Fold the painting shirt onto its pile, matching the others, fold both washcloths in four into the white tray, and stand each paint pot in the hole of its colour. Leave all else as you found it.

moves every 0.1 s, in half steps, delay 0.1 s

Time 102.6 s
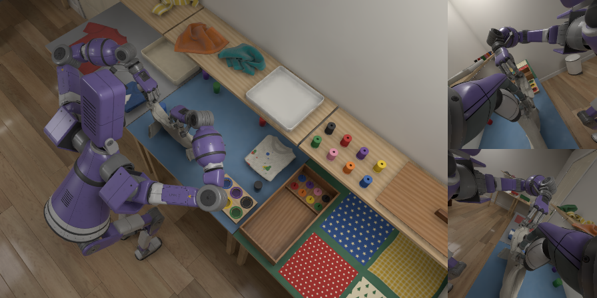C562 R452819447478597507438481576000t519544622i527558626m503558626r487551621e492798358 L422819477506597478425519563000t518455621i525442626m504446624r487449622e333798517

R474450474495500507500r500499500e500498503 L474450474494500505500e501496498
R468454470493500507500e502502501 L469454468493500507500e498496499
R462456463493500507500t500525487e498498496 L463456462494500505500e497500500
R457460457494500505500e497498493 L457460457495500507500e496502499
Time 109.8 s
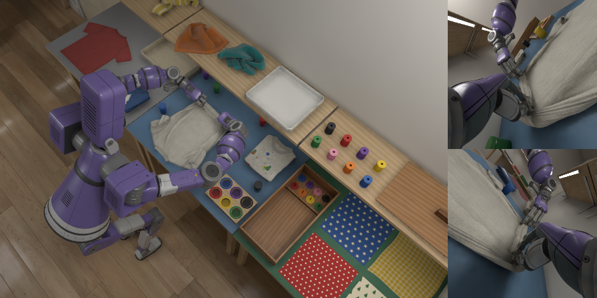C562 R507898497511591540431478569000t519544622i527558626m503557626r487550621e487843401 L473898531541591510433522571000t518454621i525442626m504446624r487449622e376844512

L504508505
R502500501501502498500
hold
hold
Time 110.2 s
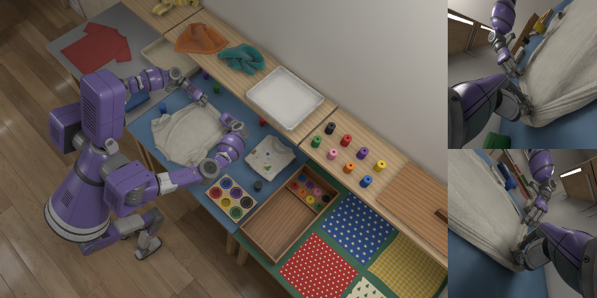C562 R508900499513590541431478569000t519544622i527558626m503557626r487550621e485844404 L475900532542590512433522571000t518454621i525442626m504446624r487449622e379845510

hold
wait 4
R505500503503504502500 L504500505500496497500
R511500508505510503500 L509500511496490495500
R517502514508516506500 L514502518496484492500
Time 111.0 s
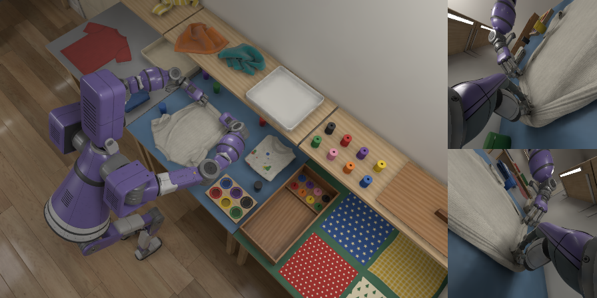C562 R509900499513590542432478569000t519544622i527558626m503557626r487550621e485844403 L475900533542590512432523570000t518454621i525442626m504446624r487449622e379845510

R522502518511520505500 L518502520495480489500
R523502519511522505500 L519502521494478488500
R522500518511522505500 L519502521494478488500
R517500517511518505500 L517500522495482489500
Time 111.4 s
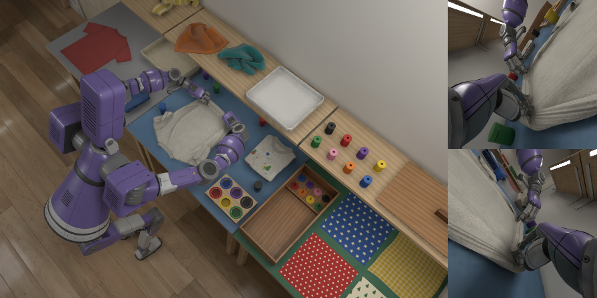C562 R513900503516587546444470577000t519544622i527558626m503558626r487550621e483847404 L479900537547587515425531558000t517454621i525442626m504446624r487449622e380848508

R513502512508514503500 L511502515497486493500
R510500507504508501500 L507500507498492496500
hold
hold
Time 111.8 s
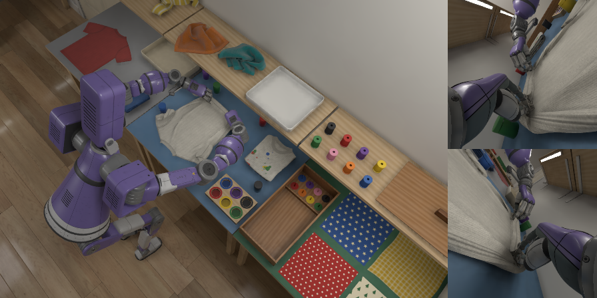C562 R516900505518585549451465580000t519544622i527558626m503558626r487550621e482848405 L481900540549585517422535551000t517454621i525442626m504446624r487449622e381849507

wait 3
Rt499518491i493484493m501492496r500503501 Lt501483492i495515494m500504498r500497500
Rt497500499i494496497m501502498r499512501 Lt499501499i496503497m500494500r500492500
Rt497482502i497508499m501512499r500516501 Lt498519503i498490500m500487501r500481501
Rt498477503i499512500m501513500r500519500 Lt499524503i499487499m501487500r500485500
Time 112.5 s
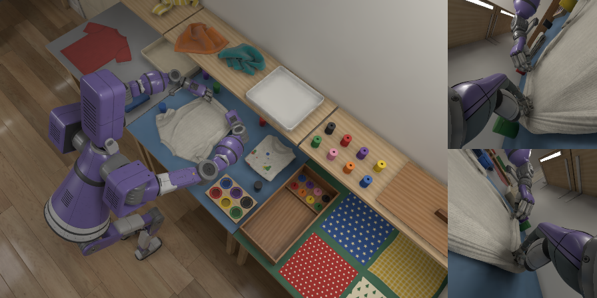C562 R516900505518585549451465580000t516544622i521559626m504559625r487557622e482849405 L481900540550585517422536551000t516455621i522441625m504443624r487444622e381849507

Rt499477502i500515500m500512500r501511499 Lt499525503i499486500m500486501r500491499
Rt499489501i499508500m500505500r500507499 Lt500511501i499493500m500493501r500494499
Rt500497500i500502500r500502500 Lt500503500i500498500
Rt500501500 Li500501500
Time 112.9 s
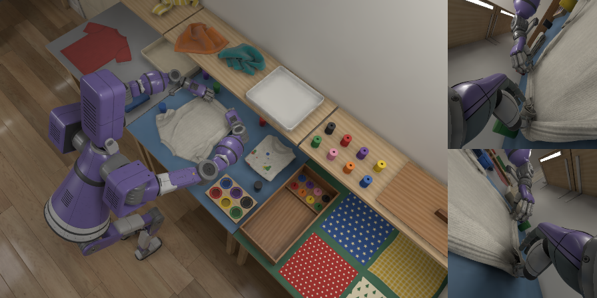C562 R516900505518585549451465580036t515521624i521572625m504572625r488571621e482849405 L481900540550585517422536551036t515479624i521428625m504428625r487430622e381849507

Lt500499500r500499500
hold
R500498500 L500498500
R499494502 L500494500
R499492502 L500492500e498490506
R500492500 L500492500e498490506
